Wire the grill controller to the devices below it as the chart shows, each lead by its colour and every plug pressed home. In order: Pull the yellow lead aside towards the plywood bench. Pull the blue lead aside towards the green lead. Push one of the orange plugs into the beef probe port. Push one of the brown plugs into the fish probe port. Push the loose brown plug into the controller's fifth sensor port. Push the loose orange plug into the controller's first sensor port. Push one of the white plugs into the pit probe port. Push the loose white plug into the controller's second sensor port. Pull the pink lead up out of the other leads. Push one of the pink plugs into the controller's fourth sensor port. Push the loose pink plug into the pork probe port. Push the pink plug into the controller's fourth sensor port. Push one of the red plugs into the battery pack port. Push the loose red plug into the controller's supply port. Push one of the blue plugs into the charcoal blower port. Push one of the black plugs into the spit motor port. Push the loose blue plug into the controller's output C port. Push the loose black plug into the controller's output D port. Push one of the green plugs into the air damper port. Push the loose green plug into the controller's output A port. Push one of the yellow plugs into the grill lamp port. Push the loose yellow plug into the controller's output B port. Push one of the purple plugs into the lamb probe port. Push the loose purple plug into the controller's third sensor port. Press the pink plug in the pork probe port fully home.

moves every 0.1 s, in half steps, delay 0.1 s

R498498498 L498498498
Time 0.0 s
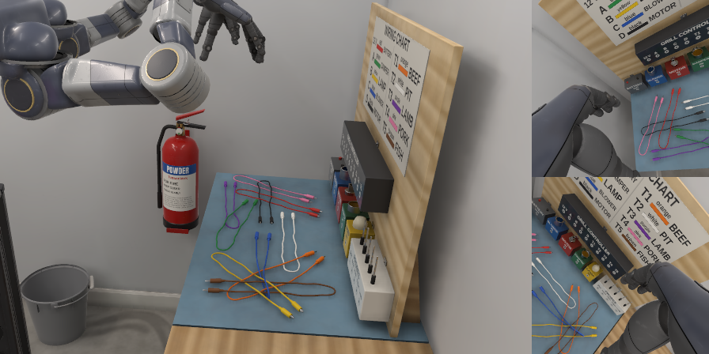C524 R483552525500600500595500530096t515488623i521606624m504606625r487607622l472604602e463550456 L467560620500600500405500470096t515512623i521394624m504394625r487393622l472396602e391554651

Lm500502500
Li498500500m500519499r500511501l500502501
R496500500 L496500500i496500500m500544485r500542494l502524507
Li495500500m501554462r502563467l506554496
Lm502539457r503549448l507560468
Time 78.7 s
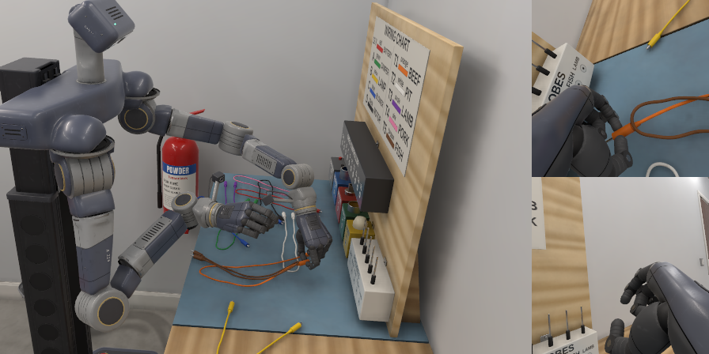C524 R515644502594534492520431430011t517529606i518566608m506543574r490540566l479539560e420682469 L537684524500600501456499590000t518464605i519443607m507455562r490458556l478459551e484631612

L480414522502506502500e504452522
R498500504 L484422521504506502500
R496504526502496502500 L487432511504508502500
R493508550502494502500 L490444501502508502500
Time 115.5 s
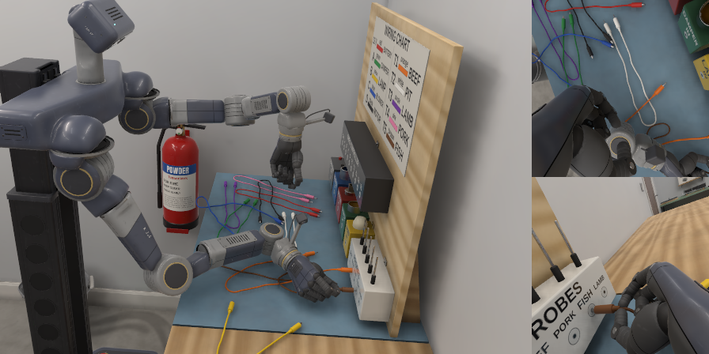C524 R557686497587543478488474404000t517542606i518558608m506545563r490543556l478542551e453673489 L528641546514579440518438423010t518471607i518436608m506457574r490459566l479461559e486610615

R502498500
hold
hold
hold
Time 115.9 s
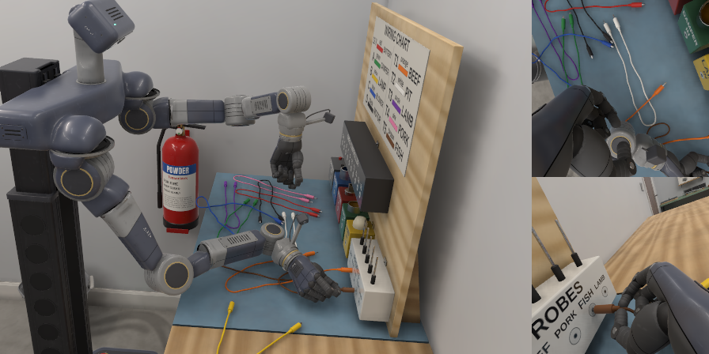C524 R557686497587543478488474404000t517542606i518558608m506545563r490543556l478542551e453673489 L528641546514579440518438423010t518471607i518436608m506457574r490459566l479461559e486610615

hold
R508498501
R514498501
R518498502
R520498502
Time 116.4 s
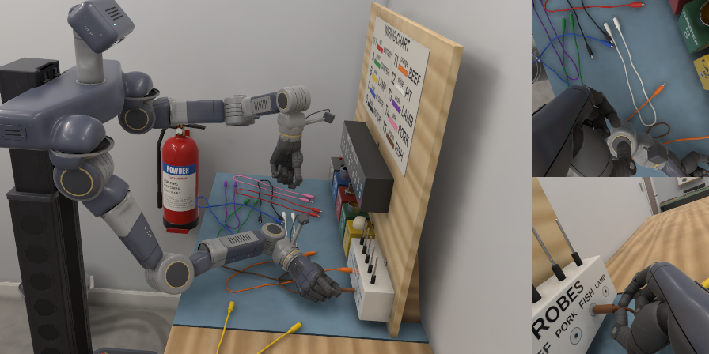C524 R557686497587543477488474404000t517542606i518558608m506545563r490543556l478542551e454672490 L528641546514579440518438423010t518471607i518436608m506457574r490459566l479461559e486610615

R524498500
R522494502
hold
R512492503t503514492i503484492
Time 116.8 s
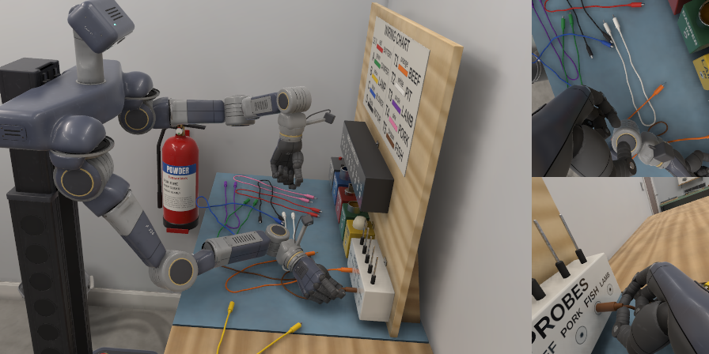C524 R560687497587544477488474404000t517545603i519557605m506545563r490543556l478542551e456671491 L528641546514579440518438423010t518471607i518436608m506457574r490459566l479461559e486610614

hold
hold
hold
R500492502i503485493
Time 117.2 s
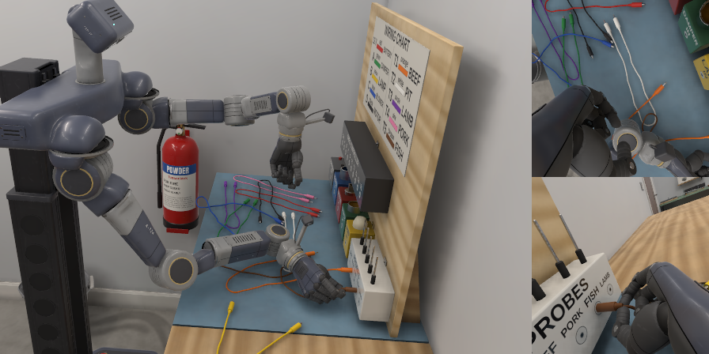C524 R560687497587543477488474404000t517545603i519557605m506545563r490543556l478542551e456671491 L528641546514579440518438423010t518471607i518436608m506457574r490459566l479461559e486610614

R490490503t503507496i502490496m500499503r500499502l500499501
R490492501t501495501i500500499m500499506r500498506l501499503
Rt501486503i499507501m500499510l501497506
Rt501485503i498509501m500500509r500499507l501498507
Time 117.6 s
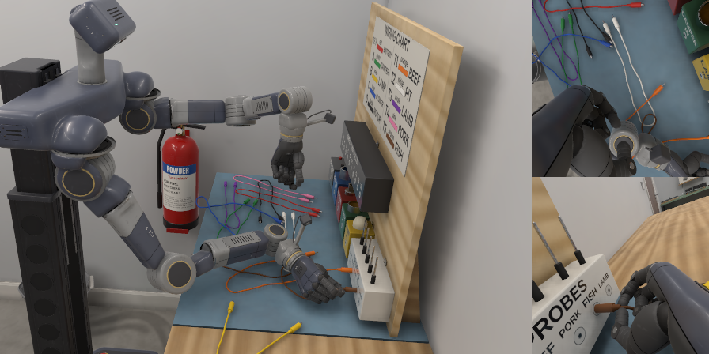C524 R559686497587543478489474404000t517539605i519559607m506543569r490541561l479540554e454672490 L528641546514579440519438423010t518471607i518436608m506457574r490459566l479461559e486610615

R494494503t500488503i498508501m500500508
R487490505t500496500i499503501m500501505r500499503l500500502
R479482508496500500500t500500499i500499500l500500501
R472476516484502501500m500500499r500500501
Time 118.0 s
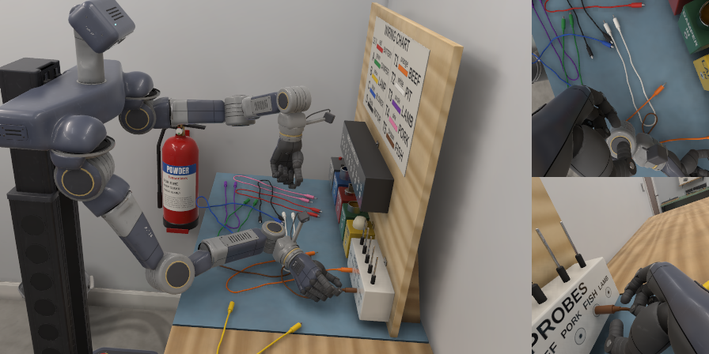C524 R557684498587543478489474404011t518528607i517566608m506544576r490540566l479539559e454672490 L528641546514579440518438424010t518471607i518436608m506457574r490459566l479461559e486610615

R468470525468504501500e505494507
R458464536455500504500m500500498e504496502
R448454545449496505500m500500499
R433444554451488506500
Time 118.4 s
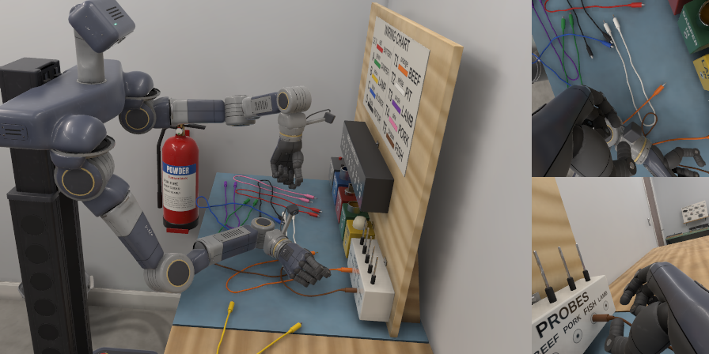C524 R549677504586538467489449414010t518529606i518564608m506544575r490540566l479539559e453673490 L528641546514579440518438423010t518471607i518436608m506457574r490459566l479461559e486610615

R420434559459478508500t500499500i500501500
R411430554473472508500e449528467
R407428548485468507500e441528468
R408430536496466504500e426530473
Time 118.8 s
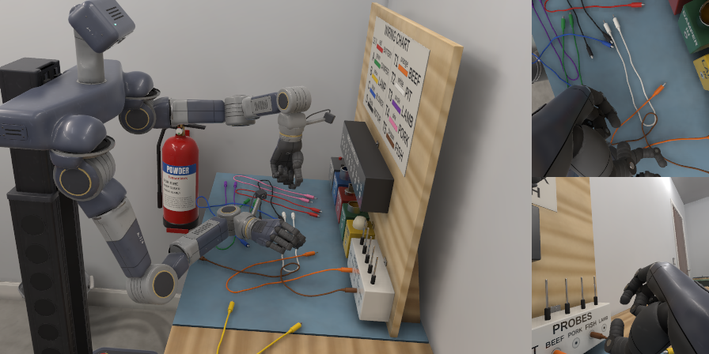C524 R532663517590535473506429430011t518529606i518565608m506544574r490540566l479539559e444678486 L528641546514579440518438424010t518471607i518436608m506457574r490459566l479461559e486610615

R413434524504464502500e415528482
R426446513508468501500e415524490
R443458505508476499500
R470476501504488496500
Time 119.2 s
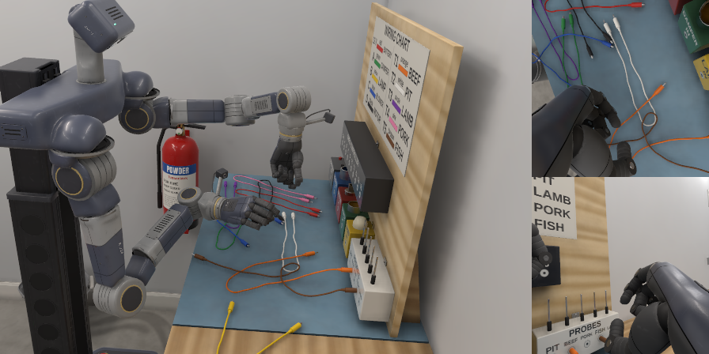C524 R514650522593538496525431432011t518528606i518565608m506544574r490540566l479539559e426684482 L528641546514579440518438423010t518471607i518436608m506457574r490459566l479461559e486610615

R490492501
hold
R500500500
B499499500
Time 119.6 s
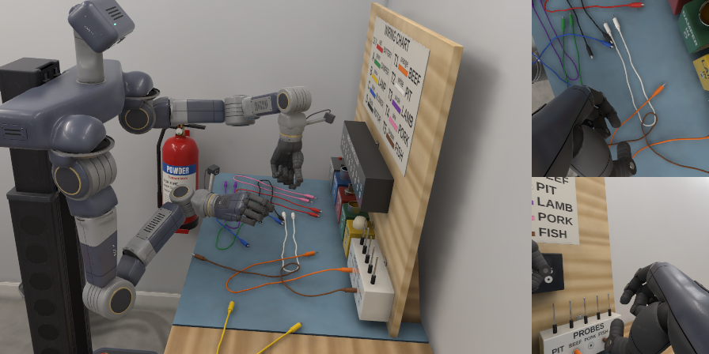C524 R512648523593537499526431432011t518528606i518565608m506544574r490540566l479539559e420685483 L528641546514579440518438423010t518471607i518436608m506457574r490459566l479461559e486610615

B491496500
B478489501
B465483503
B458480503
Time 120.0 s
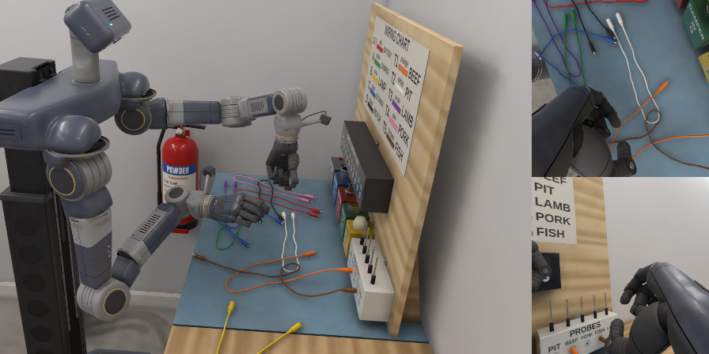C524 R505648520593537500527431432011t518528606i518565608m506544574r490540566l479539559e411685479 L520642543514579440519438424010t518471607i518436608m506457574r490459566l479461559e477610611

B459480502
B467484502
B481491502
hold
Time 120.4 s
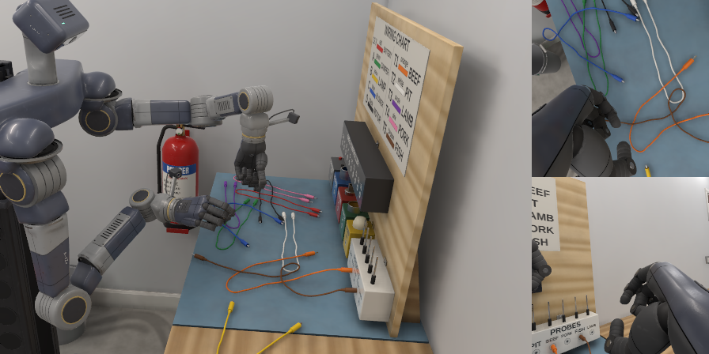C524 R488647513593536500527432432011t518528606i518565608m506544574r490540566l479539559e399685473 L503640536515579440519438423010t518471607i518436608m506457574r490459566l479461559e464610606

hold
hold
hold
hold
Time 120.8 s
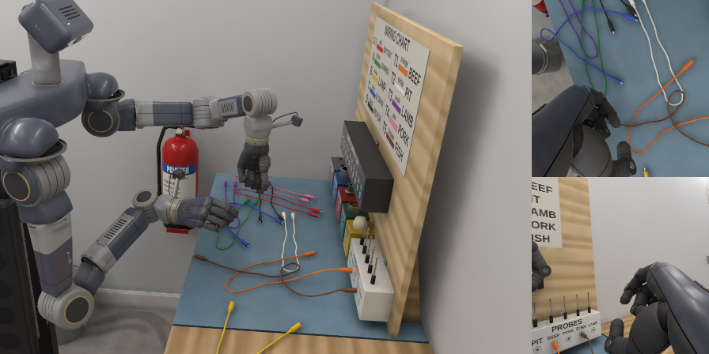C524 R491649514593537500527431433011t518528606i518565608m506544574r490540566l479539559e398685473 L506642538514579440520438424010t518471607i518436608m506457574r490459566l479461559e462610605

hold
hold
hold
hold
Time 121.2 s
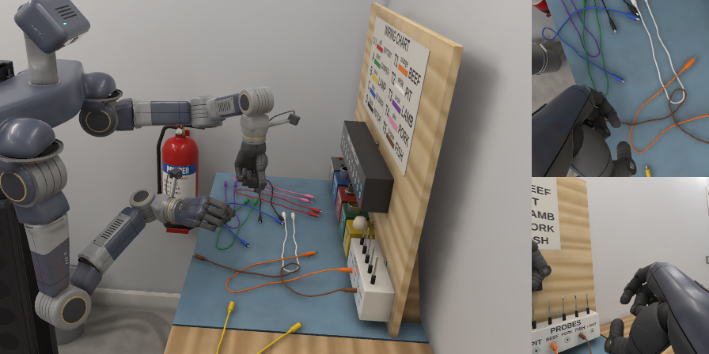C524 R489648514593536500527431432011t518528606i518565608m506544574r490540566l479539559e398685473 L505641537515579440519438424010t518471607i518436608m506457574r490459566l479461559e462610605

hold
R498494476500502498500 L476506504504504500500e497494512
R501490450500506498500 L455518508508510501500e494484522
R503486426500508498500 L437528510512516501500e489470531
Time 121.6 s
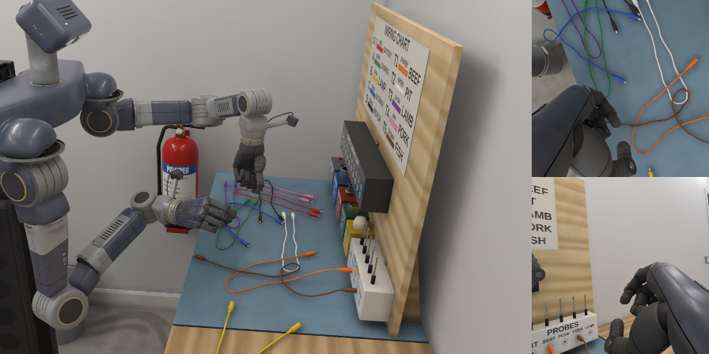C524 R490647508593536498525431432011t518528606i518565608m506544574r490540566l479539559e393686474 L500643538513581442517441421010t518471607i518436608m506457574r490459566l479461559e461609608

R506484410500510498500 L424536513516520503500e487456529
R507480398500512496500 L414544516520522504500e486446523
R508480390500512496500 L408548518524526502500e487442511
R511482386500512496500 L406552517526530500500e488440497
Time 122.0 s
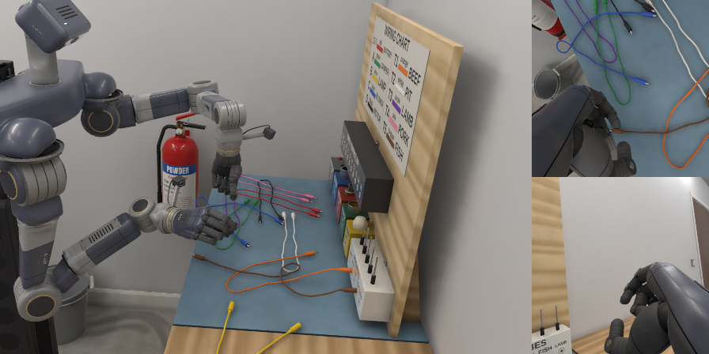C524 R492643486593535491519431430011t518528606i518565608m506544574r490540566l479539559e377686484 L482653542503588453503453412010t518471607i518436608m506457574r490459566l479461559e458598613

R510480388500512496500 L406554515528532501500e498460482
R508480394500512498500 L411556512530534499500e509488467
R507482402500512498500 L417556510530536497500e516504453
R505486420500510498500 L429554509531538495500e518506437
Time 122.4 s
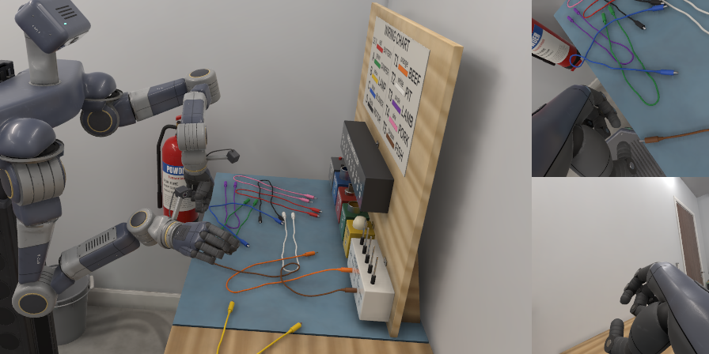C524 R494640466593533484512431429011t518528606i518565608m506544574r490540566l479539559e378686485 L464665545495596471482471406010t518471607i518436608m506457574r490459566l479461559e458592610

R503488442500506498500 L441550507531538491500e515492423
R501494470500504498500 L455544504527534490500e508482416
L470536503523528490500
L482530502515520493500
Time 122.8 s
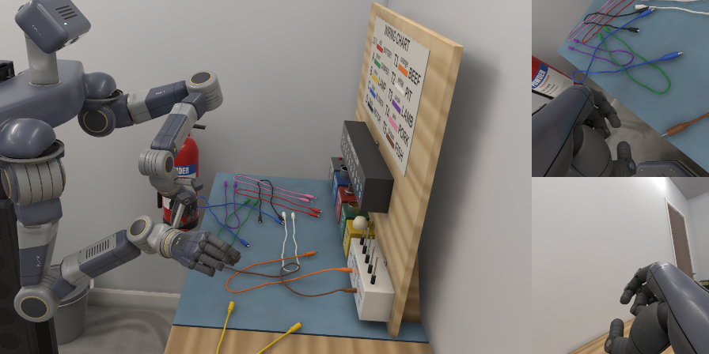C524 R495638455593532480508431428011t518528606i518565608m506544574r490540566l479539559e382687482 L453675548497600494456493411010t518471607i518436608m506457574r490459566l479461559e461591594

R498498504 L488526501509512495500
L494514501
hold
hold
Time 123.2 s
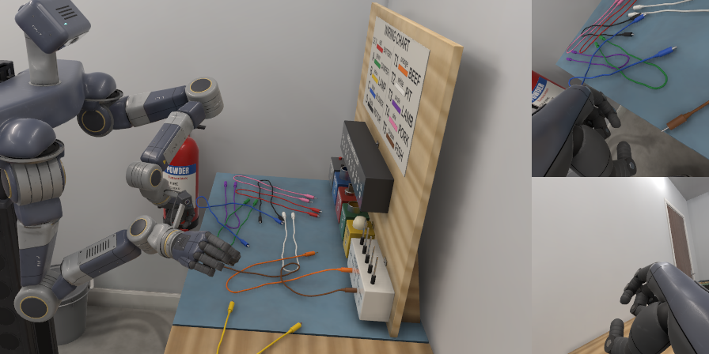C524 R495638455593532480508431428011t518528606i518565608m506544574r490540566l479539560e382687482 L451680548500600500449500414010t518471607i518436608m506457574r490459566l479461559e462594586

hold
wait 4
L515508493
L532516485
R498500502 L544528478
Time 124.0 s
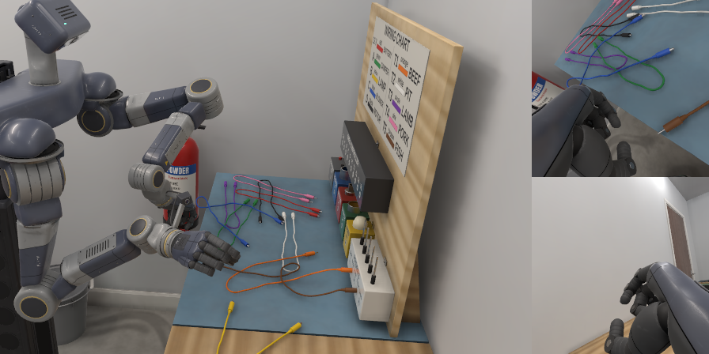C524 R495638455593532480508431428011t518528606i518565608m506544574r490540566l479539560e382687482 L454681547500600500449500414010t518471607i518436608m506457574r490459566l479461559e462594586

L549540474500498502500e504522480
L540550480
L525554488
L511546495500500498500
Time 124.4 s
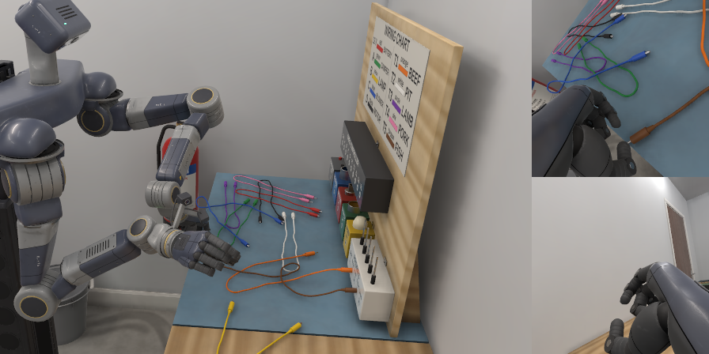C524 R495638455593532480508431428011t518528606i518565608m506544574r490540566l479539560e382686482 L464692542499600500450500414010t518471607i518436608m506457574r490459566l479461559e464602582

L502532498
L498520500
L498512502
L498506502
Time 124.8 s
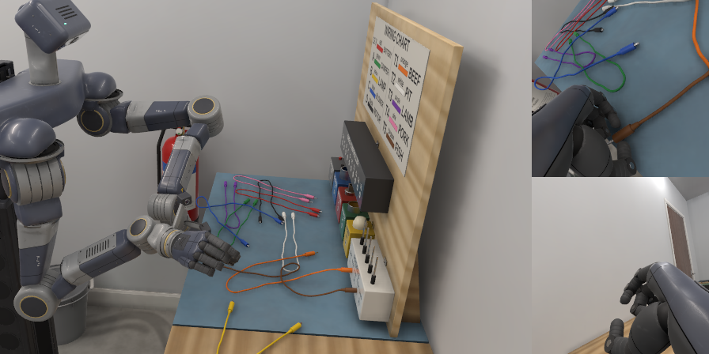C524 R495638455593532480508431428011t518528606i518565608m506544574r490540566l479539559e382686482 L464697542500600500450500413010t518471607i518436608m506457574r490459566l479461559e464605580

hold
hold
Lt499496500i500504501
Lt499495500
Li501505500
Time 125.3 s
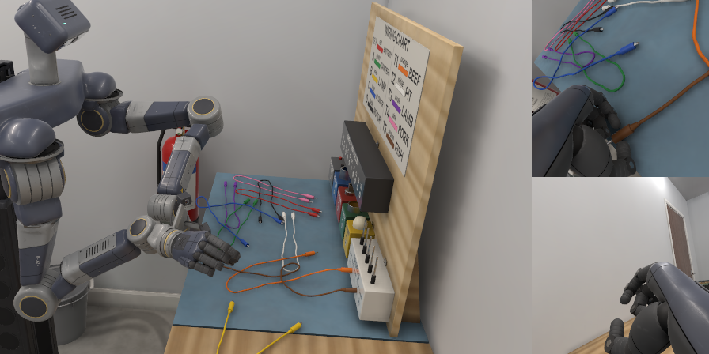C524 R495638455593532480508431428011t518528606i518565608m506544574r490540566l479539559e382686482 L464698542500600500450500413006t517468606i518438608m506457574r490459566l479461559e464606580

Lt500497500i500505500
Li500505500
Lt501501500i500500501
Lt501497497i501505497m500500499r500500499l500500499
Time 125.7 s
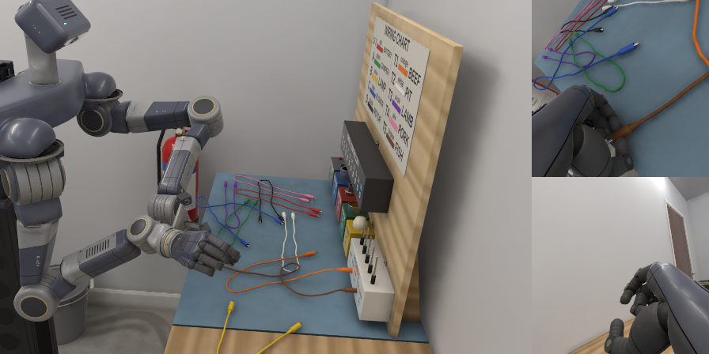C524 R495638455593532480508431428011t518528606i518565608m506544574r490540566l479539559e382686482 L464698542500600500450500413002t517466607i518442608m506457574r490459566l479461559e464606580

Lt501490494i502510494m500500497r500500497l501500497
Lt502485491i503514491
Lt502486493i503512493m500500497r500500497l501499497
Lt502485493i503514493m500500497r500500497l501499497
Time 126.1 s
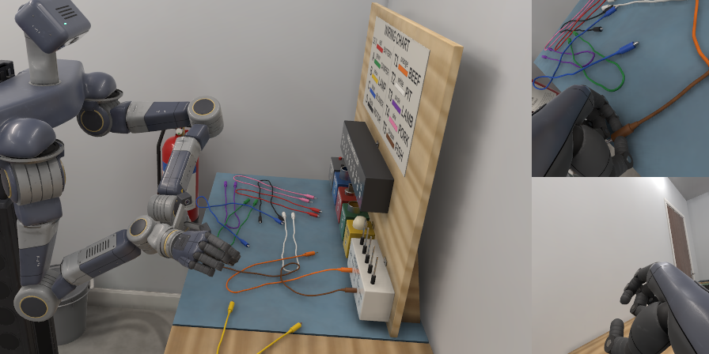C524 R495638455593532480508431428011t518528606i518565608m506544574r490540566l479539560e382686482 L464698542500600500450500413000t518464604i519444606m506456571r490460563l479461557e464606580

Lm500500497
Li503514492m500500497r500500497l500500498
L498498500m500500497l500500498
L498488500m500500497r500499497
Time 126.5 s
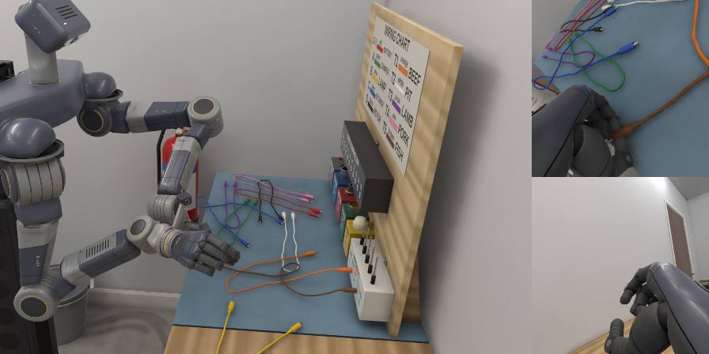C524 R495638455593532480508431428011t518528606i518565608m506544574r490540566l479539559e382686482 L464698542500600500450500413000t518464605i519444607m507456567r490460559l479460554e464606580

L500476500500502500500e498478502
L504466500500506500500m500499497l500499499
L506462499500510500500r499499499
L508464497500518500500
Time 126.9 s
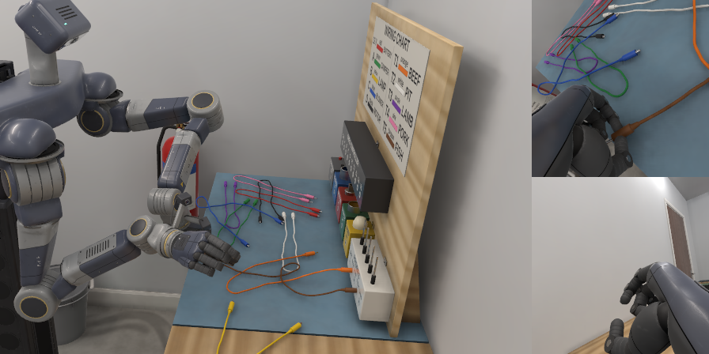C524 R495638455593532480508431428011t518528606i518565608m506544574r490540566l479539560e382687482 L465692541500600500447500415000t518464605i519444607m507456564r490459557l479460552e464602581

R498498502 L510466497500528500500
L514466495500534500500r500499499l500499499
L519466494498536500500e492462521
L521468494498536500500e492464525
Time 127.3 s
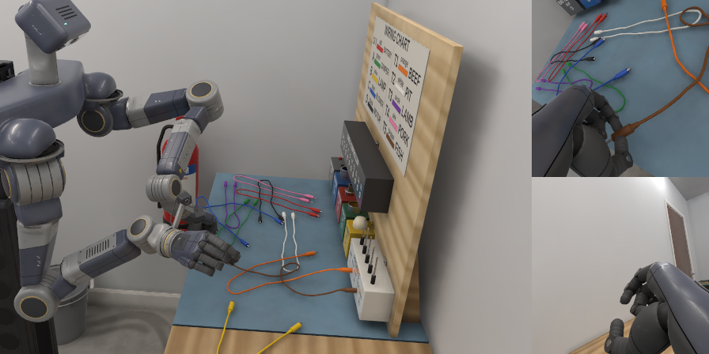C524 R495638455593532480508431428011t518528606i518565608m506544574r490540566l479539560e382687482 L468685540499600500430500429000t518464605i519444607m507455563r490458556l478459551e463596584

L521468492500536500500e492468525
L525468490500536500500e490470525
L525470488500538500500e489470529
L527472488498538500500e491482535
